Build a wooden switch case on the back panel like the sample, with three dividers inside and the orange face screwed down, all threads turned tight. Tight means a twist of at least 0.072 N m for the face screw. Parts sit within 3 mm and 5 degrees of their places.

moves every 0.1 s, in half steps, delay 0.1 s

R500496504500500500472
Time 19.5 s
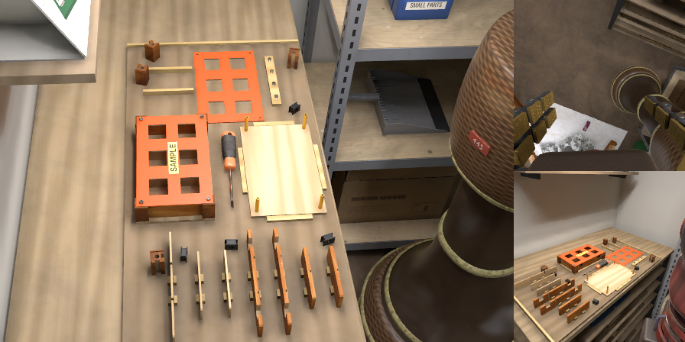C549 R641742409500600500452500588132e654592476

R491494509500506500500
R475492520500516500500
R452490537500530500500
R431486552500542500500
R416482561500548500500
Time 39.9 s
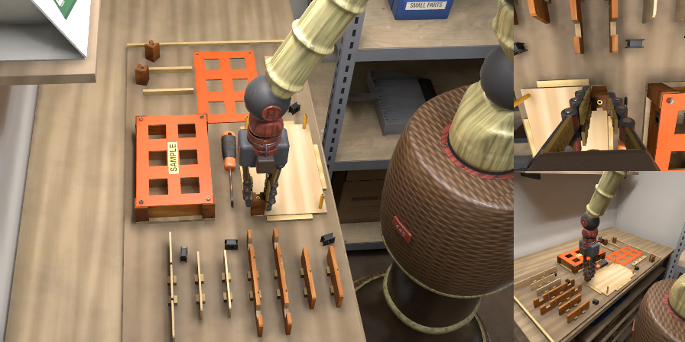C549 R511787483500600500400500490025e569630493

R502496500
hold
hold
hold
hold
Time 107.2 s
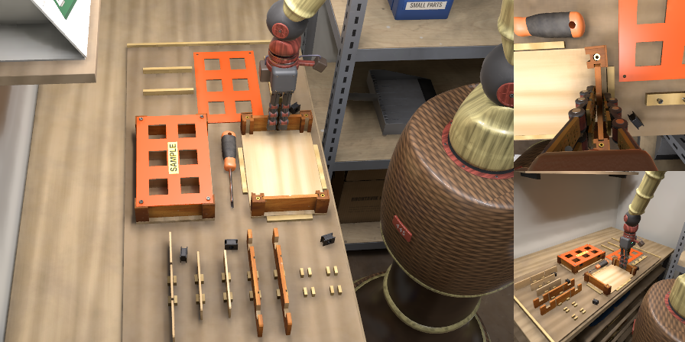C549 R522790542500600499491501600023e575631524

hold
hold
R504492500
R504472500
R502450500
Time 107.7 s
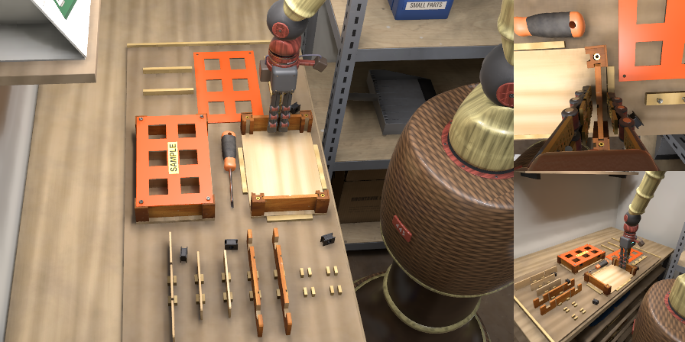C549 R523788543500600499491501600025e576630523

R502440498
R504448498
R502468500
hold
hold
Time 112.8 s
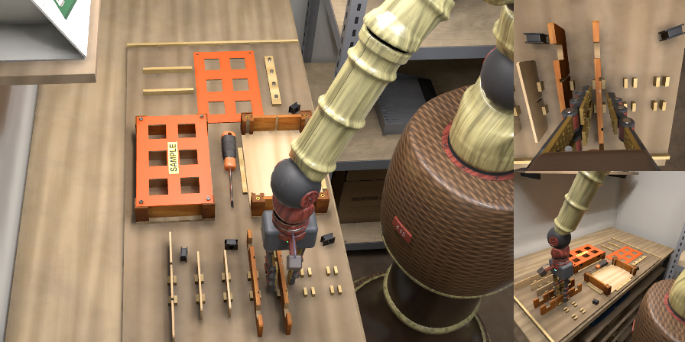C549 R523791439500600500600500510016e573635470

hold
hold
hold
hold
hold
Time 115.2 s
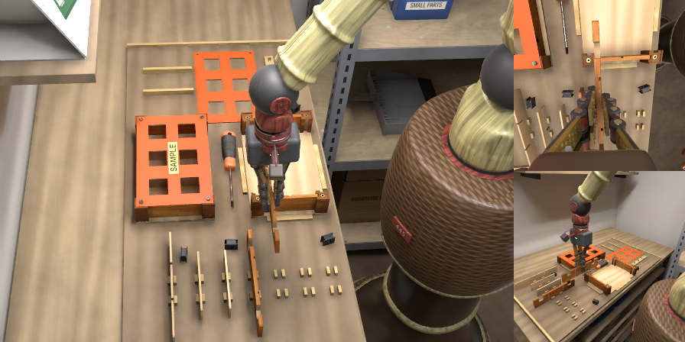C549 R515768474506600499599494509007e580622493

R479504613504500494500
R477508613504500494500
R479512607
R482514591502500496500
R488518569504500496500
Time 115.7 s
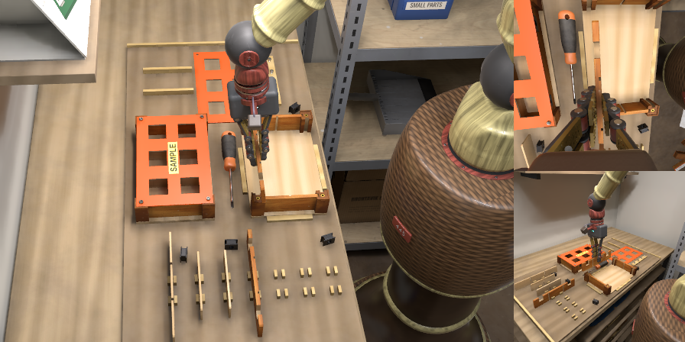C549 R509771504511599500599489509007e573626505

R491524540504498498500
R499528516
R502518504
R502504500
hold
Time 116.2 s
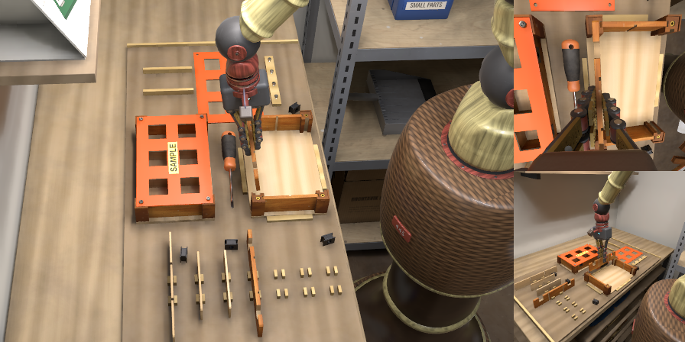C549 R507777512513599502599487509007e568629507

hold
hold
hold
R502498496
hold
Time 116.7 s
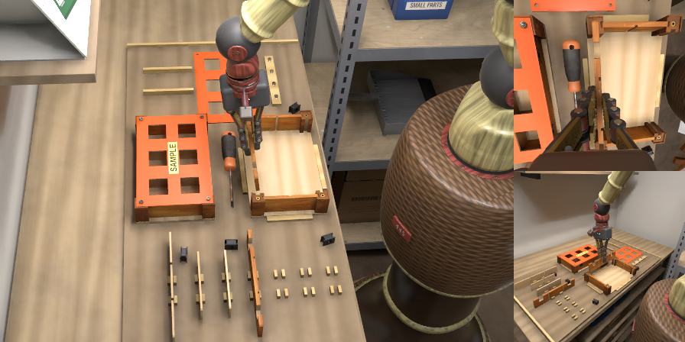C549 R507777512513599502599487509007e568629507

R504496496
hold
hold
hold
R502502500
R504508500
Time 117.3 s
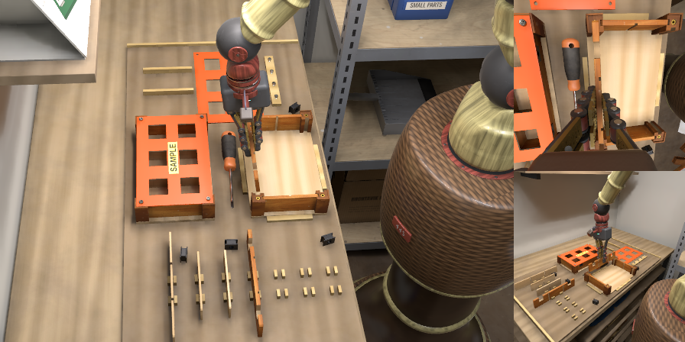C549 R508777512513599502599487509007e568629507

R504508500
R502504500
R500500498
R498500498
R500500496500500506500
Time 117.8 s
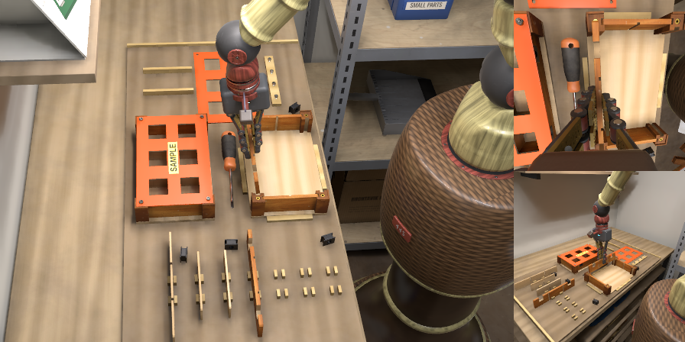C549 R507779512513599502599487509007e567631507

R504500496497500512500
R510498497497500516500
R512498499499500514500
R510502501499500512500
R506504502499500510500
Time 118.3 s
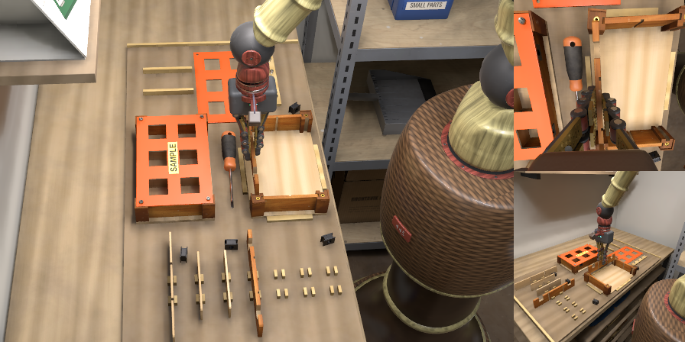C549 R509780511502600501600498509007e572628507

hold
hold
hold
R502506498
R502518498
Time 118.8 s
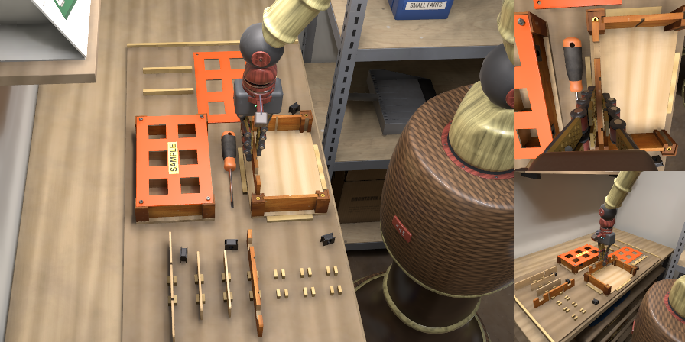C549 R509781512499600500600501509007e573628507

R502522498
R502520500
R502518500
R504518500
R502514500
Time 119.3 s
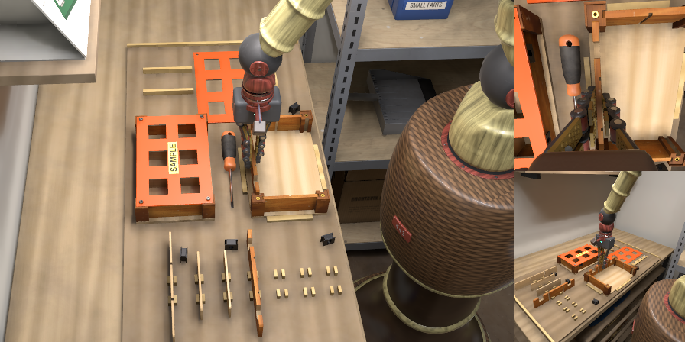C549 R508787512499600500600501509007e568632508

R502508498
R502502498
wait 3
R504500500500500500517
hold
hold
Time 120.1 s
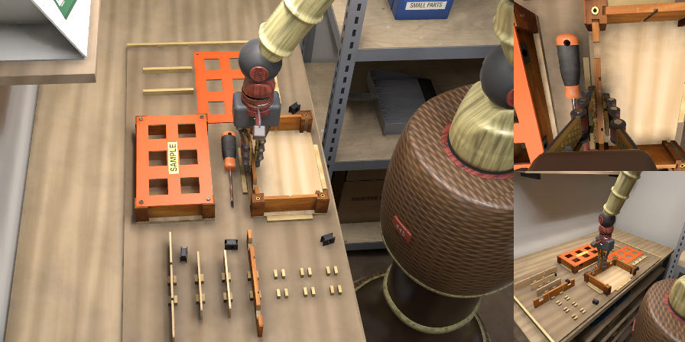C549 R508789512499600500600501509007e567633508

hold
hold
hold
hold
hold
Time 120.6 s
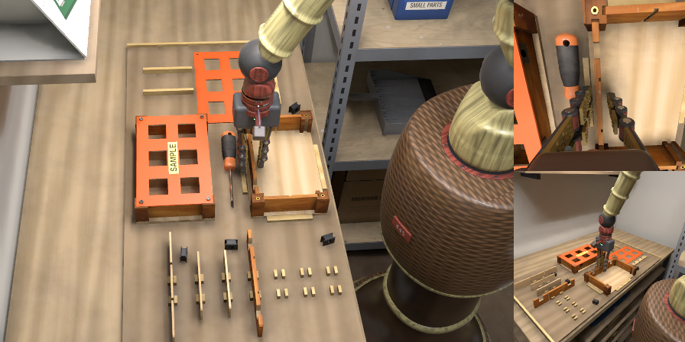C549 R509790512499600500600501509024e567633508

R504492498
R502472498
R502450500
R504440500
R504446498
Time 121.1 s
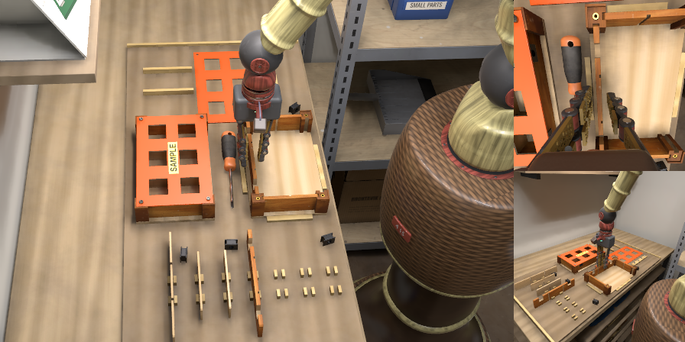C549 R509781512499600500600501509025e573628507

R500468498
R502490500
hold
hold
R503488480
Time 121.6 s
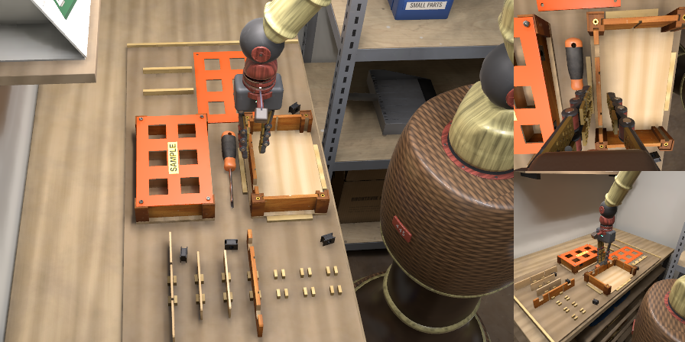C549 R509778512499600500600501509025e575626507

R505480456
R504472430500500500500
R503468414
R504468402
R505472398
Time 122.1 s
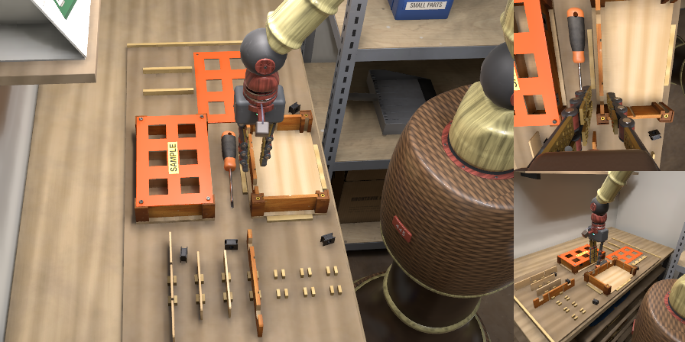C549 R509771489499600501600501509025e579623499

R505480394
R505488392
R503498392
R503508392
R505518394
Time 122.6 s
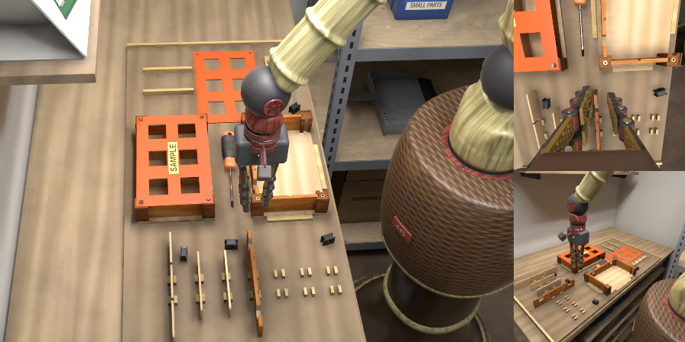C549 R509770463499600501600501509025e579624486

R505524398
R504528406
R505528416496500500500
R504528442
R502526470
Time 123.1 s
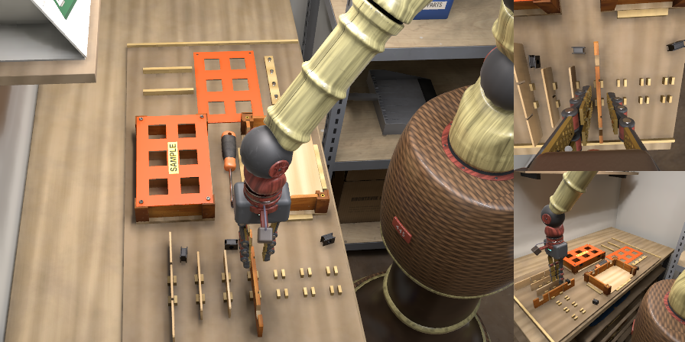C549 R510777439500600501600500509025e573631474

R501516490
hold
hold
hold
hold
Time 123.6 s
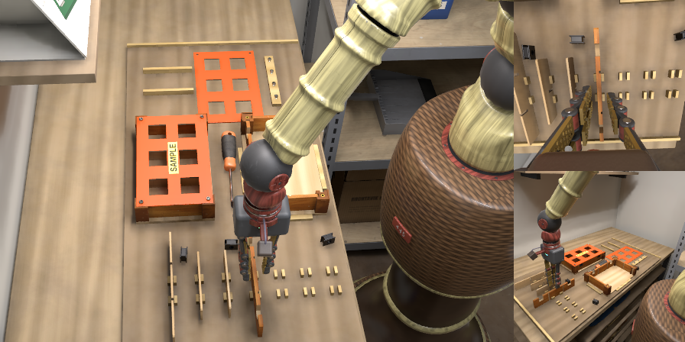C549 R510780437499600500600501509025e572632472

hold
R500498504
R500498506
hold
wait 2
R502512502
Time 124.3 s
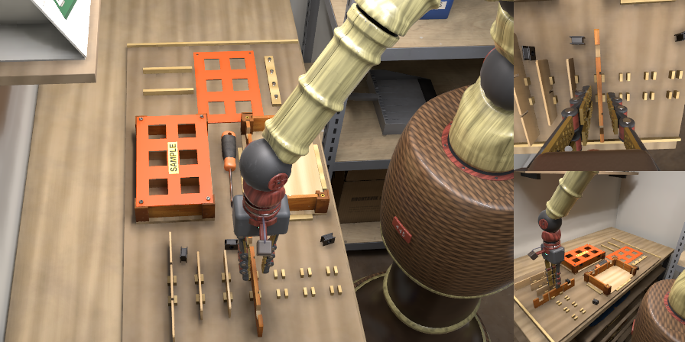C549 R510780438499600500600501509024e572632473

R502528502
R502534502
R500532502
R502530504
R502526504
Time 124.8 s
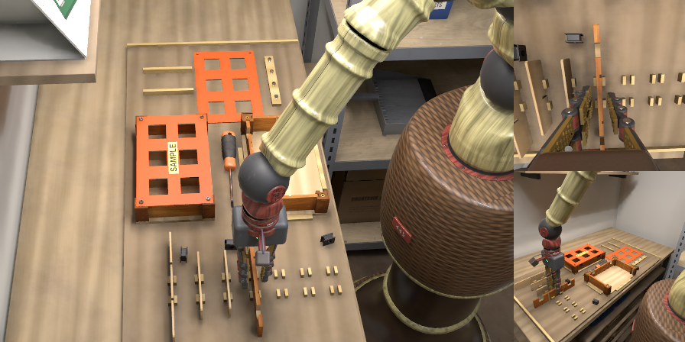C549 R510790438500600500600500509025e567637470

R502512502
R502502502
hold
R502496504500500500476
hold
R500498502
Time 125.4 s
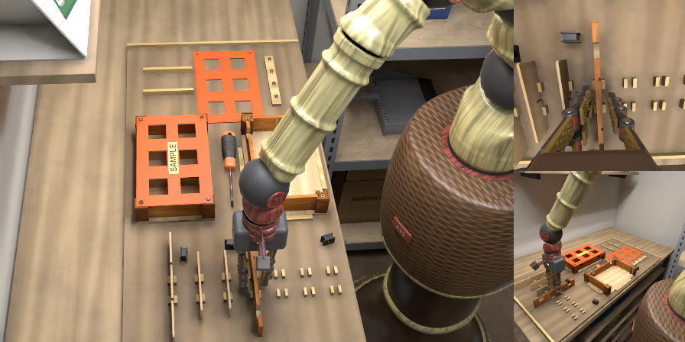C549 R510791438500600500600500509025e567638470

hold
hold
hold
hold
hold
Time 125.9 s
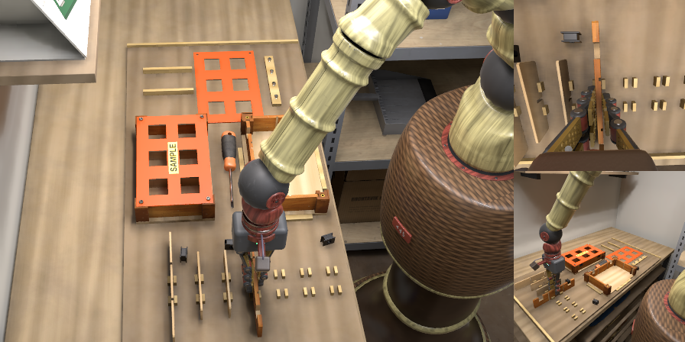C549 R510791438500600500600500509007e566639470

hold
hold
R502472502
R502448502
R502432502
R504430506500498500500
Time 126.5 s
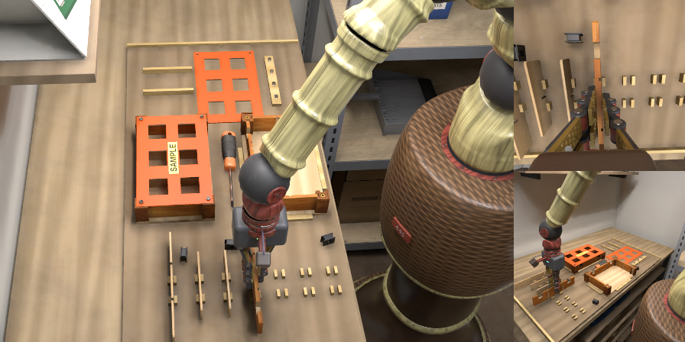C549 R510784438499600500600501509007e571633472

R505432516500484498500
R512442531502468498500
R521462551502442496500
R530478570502422496500
R533488580502412496500
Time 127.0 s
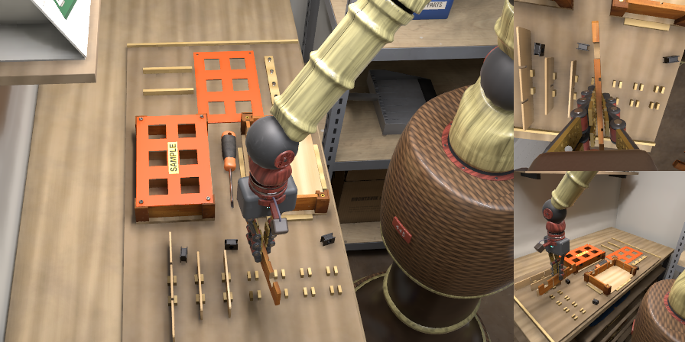C549 R513770446501600500591499541007e580625480

R533488580504410496500
R533490578506410496500
R533490578506410496500
R533492578506410498500
R533494578506408498500
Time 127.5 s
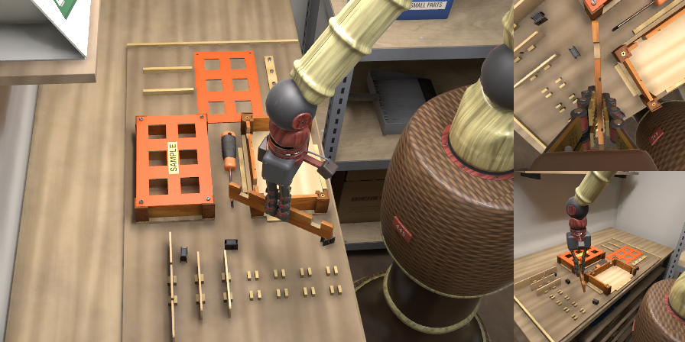C549 R522768467501600504529496596007e588620489

R533498580506408500500
R533500580506410500500
R533500578506410500500
R533500576506410500500
R531502574504412502500
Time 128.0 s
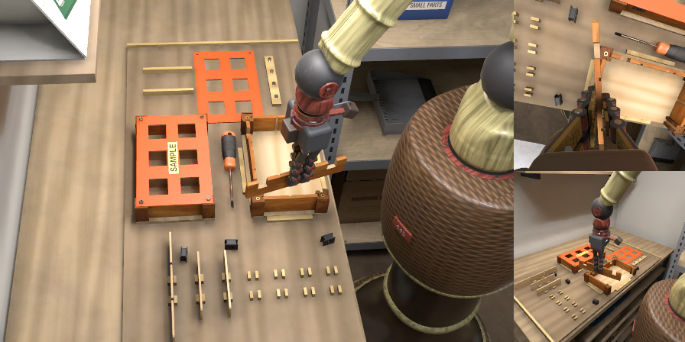C549 R531768488495600507447492584007e598616497

R529504572504416504500
R528504566504424504500
R524506558502432502500
R523506554502436502500
R521508551502436504500
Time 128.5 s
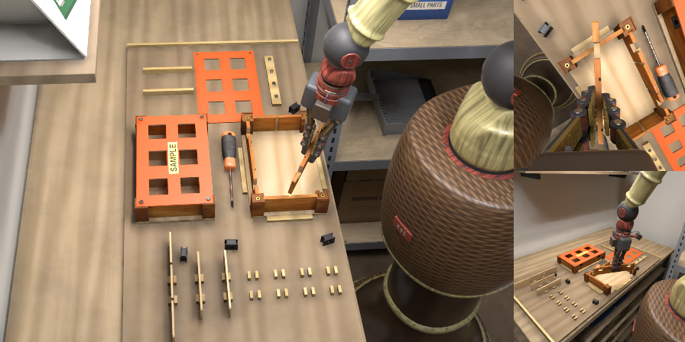C549 R539771507488599501403488522007e604614504

R521510545502438504500
R516518535504456502500
R511528521
R503522508502496500500
R502508502
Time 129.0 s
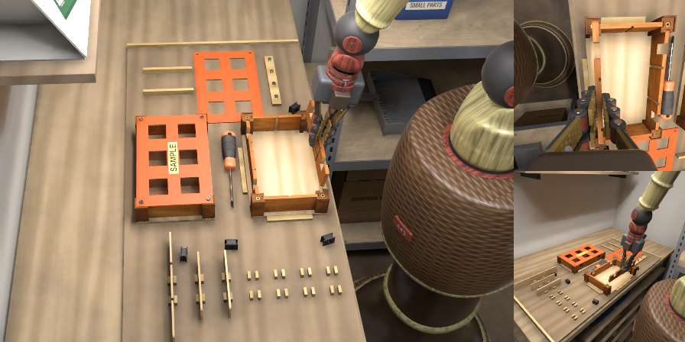C549 R543776515486599498401486491007e601616508

hold
hold
hold
hold
hold
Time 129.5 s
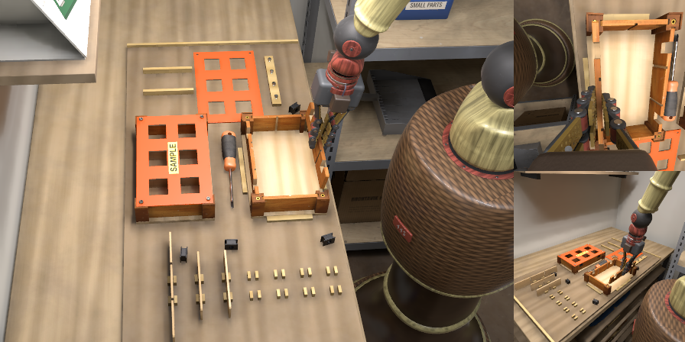C549 R543777515486599499401486491007e602616508

R502496498
R502496498
hold
hold
R502504500
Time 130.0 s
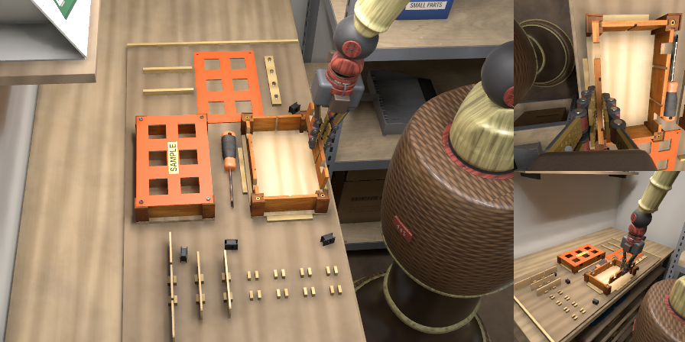C549 R543776515486599499401486491007e602616507

R502510500
R502508500
R502504500
R506502500
R508502501500500498500
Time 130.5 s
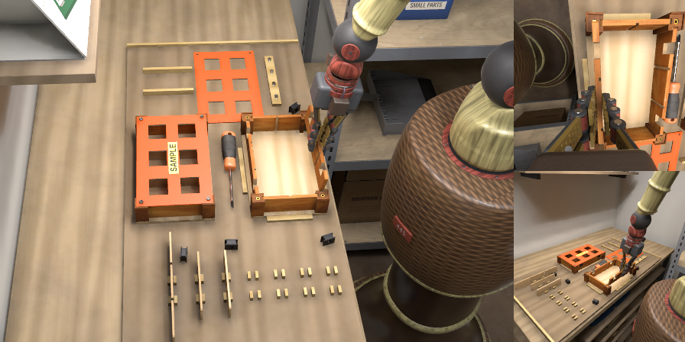C549 R543778515486599499401486491007e600617508

R506504502500500494500
R498504506501500488500
R496502504501500486500
R496500502501500486500
R498500500501500488500
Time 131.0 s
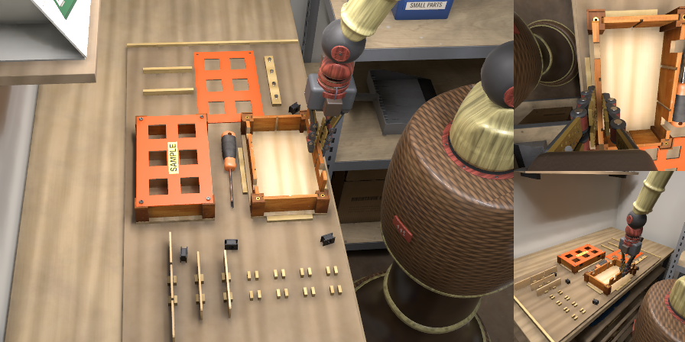C549 R542780515496600499400496491007e593618509

R498502498501500492500
hold
hold
hold
hold
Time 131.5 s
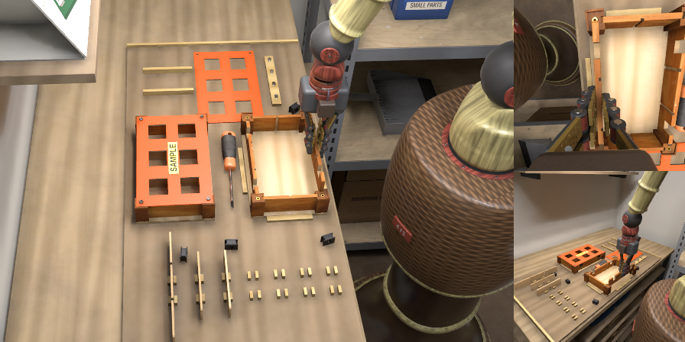C549 R542780515500600499400500491007e591619509

hold
R502508500
R502518500
R502522498
R502520498502498500500
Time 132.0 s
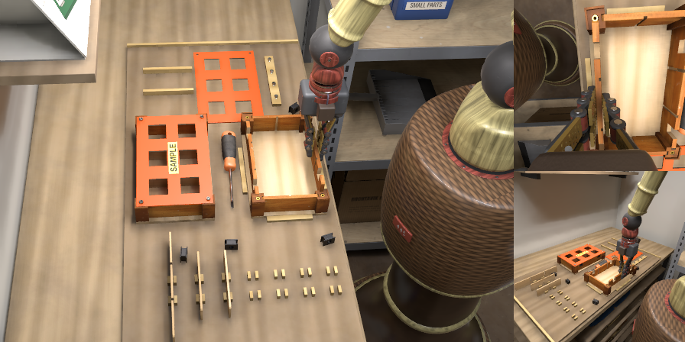C549 R542784515500600499400500491007e587621509

R504520500
R504518500500500500500
R504514500
R502508500
R502502500
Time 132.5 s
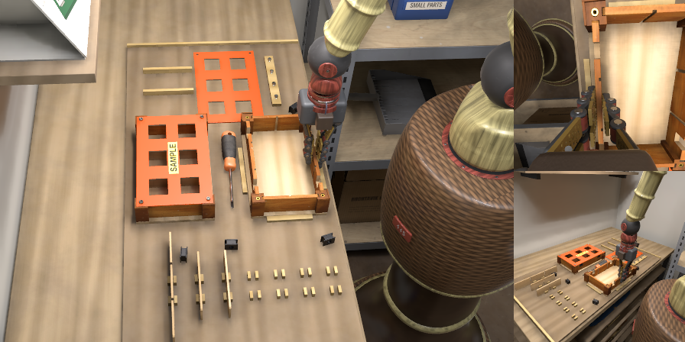C549 R542789515500600500400500491007e583624510

hold
hold
R502500500500500500517
hold
hold
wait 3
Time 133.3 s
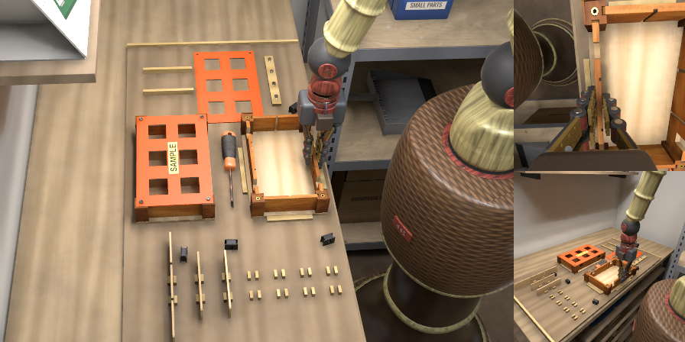C549 R542790515500600500400500491014e582624510

hold
hold
R502482498
R502460498
R504444500
